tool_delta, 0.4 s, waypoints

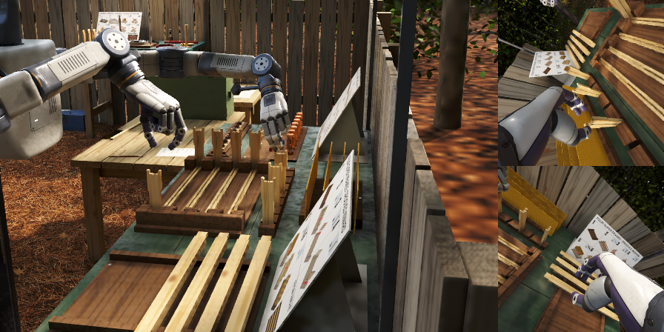R -186 348 1258, 0 100 0, 98 0 -18, 28, tips 15 25 124, 24 68 126, 6 68 125, -10 40 66, -21 39 59. L 81 453 1621, 33 94 -7, 19 0 98, 29, tips 15 -25 124, 24 -69 125, 6 -69 125, -10 -40 66, -21 -39 59. Base. Camera 603, 0 30 95, 100 0 0

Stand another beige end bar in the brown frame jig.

R500499500t500500500i500500500m500501500r500500500l500500500 L496504502500500499499t500501500i500499500m500500500r500500500l501501499 B500500500
